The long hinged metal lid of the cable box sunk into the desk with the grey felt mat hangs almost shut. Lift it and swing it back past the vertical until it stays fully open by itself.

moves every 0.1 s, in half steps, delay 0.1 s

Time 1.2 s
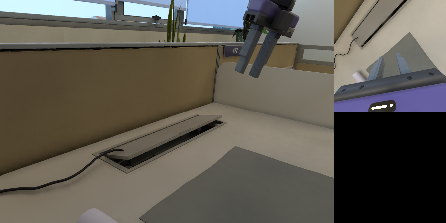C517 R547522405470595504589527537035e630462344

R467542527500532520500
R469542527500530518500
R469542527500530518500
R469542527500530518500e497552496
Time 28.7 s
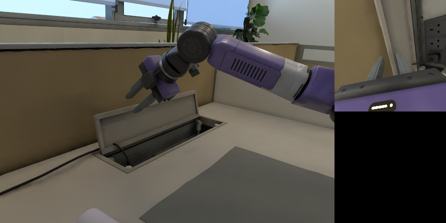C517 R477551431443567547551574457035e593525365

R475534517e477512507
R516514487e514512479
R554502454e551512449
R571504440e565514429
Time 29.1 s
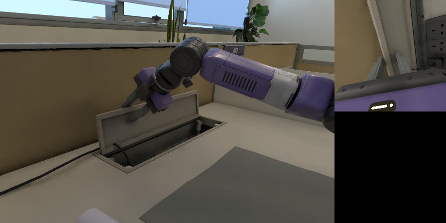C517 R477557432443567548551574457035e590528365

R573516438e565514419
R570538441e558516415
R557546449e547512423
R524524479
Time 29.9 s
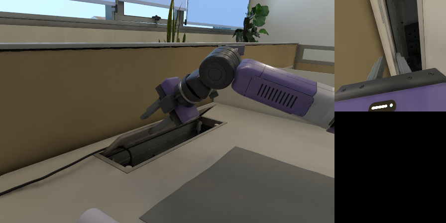C517 R489560421443567547551574457036e603531349

R436464554e446478576
R434484554e442486565
R439500549e445494550
R461504530e466498525
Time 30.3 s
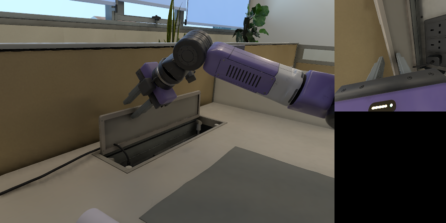C517 R475554433443568547552574457036e591526365

R486500511
hold
hold
hold
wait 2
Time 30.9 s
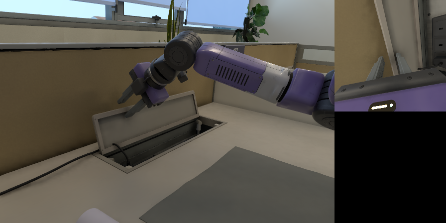C517 R472555436443567547552574457036e587526369

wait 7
R517478484
R537456470
R549442461e549482480
R547432462e551476481
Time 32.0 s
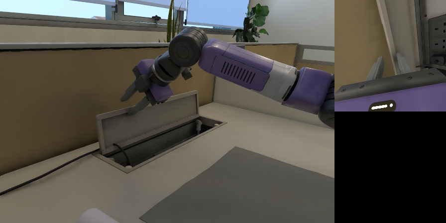C517 R476552432443568547552574456037e590525367

R531462471e532484487
R512488487
hold
hold
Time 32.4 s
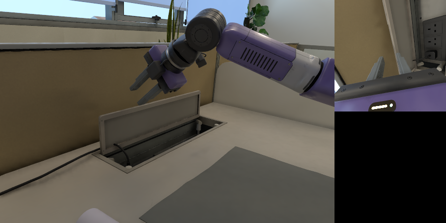C517 R482543427443567548551575457035e597522365

R498514500
R495530503
R487536509
R480536514
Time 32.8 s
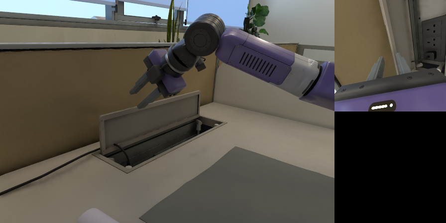C517 R482546427443567547551574457035e596524363

R481532516e483512506
R479522517e484504511
R470512524e473500520
R459508531e463498528
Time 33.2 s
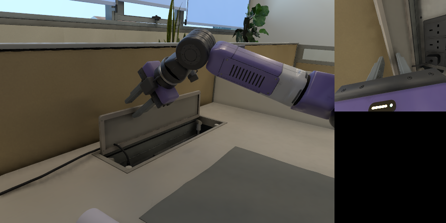C517 R477553431443567547551574457035e592527365

R465506528e468498525
R475506517e479500515
R487502509
hold
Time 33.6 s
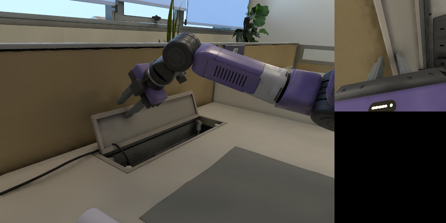C517 R471555436443568547552574457037e585526370

hold
R496498501
R500496498
R502494498
R503494495
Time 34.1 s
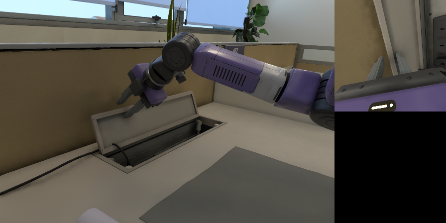C517 R471555436443568547552574457036e586526370

R503494495
R503494495
hold
hold
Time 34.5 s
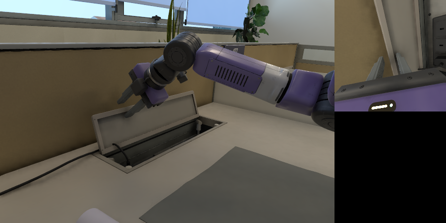C517 R472555436443567547552574457036e586526369

hold
R517476484
R536456468e538488484
R547442462e549480482
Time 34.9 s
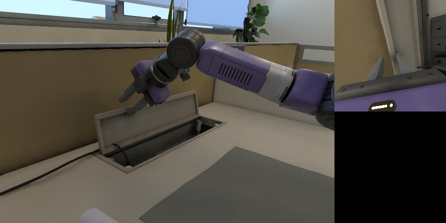C517 R475552433443567547552574457037e588526368

R547434462e547478482
R531462473e530486488
hold
hold
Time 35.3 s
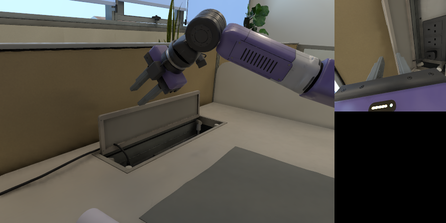C517 R482543427443567548551575457035e597522364

R500498498
R500500498
R498512500
R493528506
R486536511
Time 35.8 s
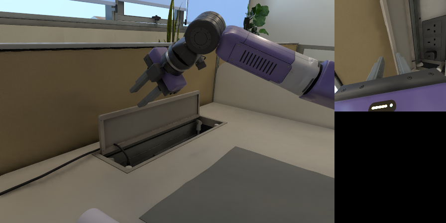C517 R482545427443567548551574457035e596523364

R479536515
R479530517e481510506
R479522517e484504510
R473514520e477502517
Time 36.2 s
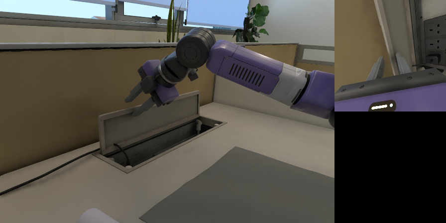C517 R477553431443567547551574457035e592527364

R468506523e472500522
R479500517e481498516
R491498506e493500506
hold
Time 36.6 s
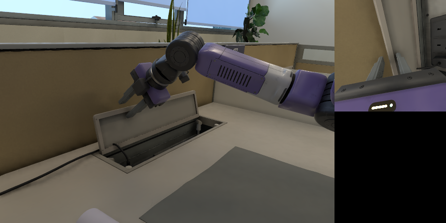C517 R473555435443567547552574457036e587527368

hold
R516474487
R535454470
R547442462e549480480
R547444460e547476482
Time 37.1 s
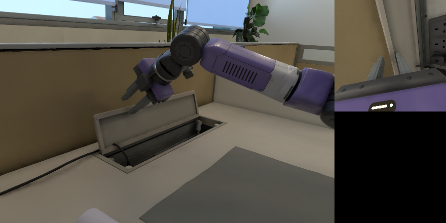C517 R476550432443567548551574457035e591526366

R531464473e530486488
Re511496496
hold
R500498498
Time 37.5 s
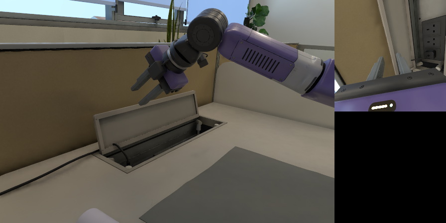C517 R483543427443567548551574457035e597523364

R496502501
R477522517
R458542533
R456546536e461514518
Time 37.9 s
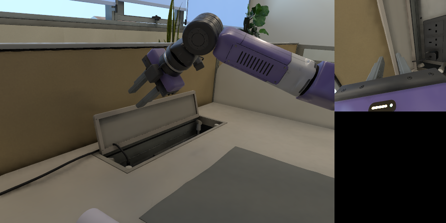C517 R479546429443567547551574457035e595524365

R465538528e468510515
R477524517e479508508
R486512509
R493504506
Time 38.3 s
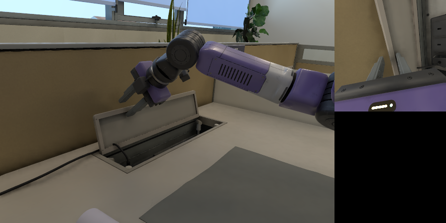C517 R473554435443567547551574457035e588526368

R496502503
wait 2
R498500500
hold
R502498498
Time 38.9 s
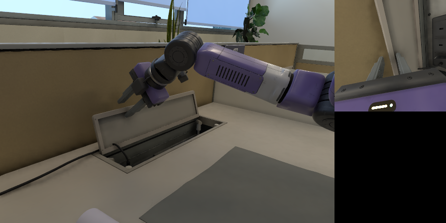C517 R472554435443567548551574457035e587526369

R516482487
R533460473
R544442464e545480483
R547432462e549474482
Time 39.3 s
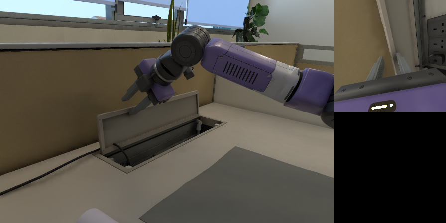C517 R477550432443567547552574457035e590526367

R533460471e534484487
R512486487
hold
hold
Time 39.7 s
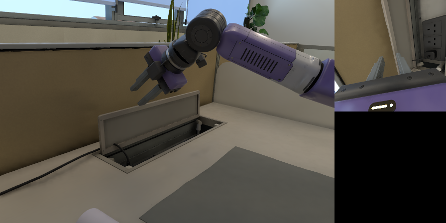C517 R482543427443567548551574457035e597522364

R496514501
R493528506
R486536511
R479536515
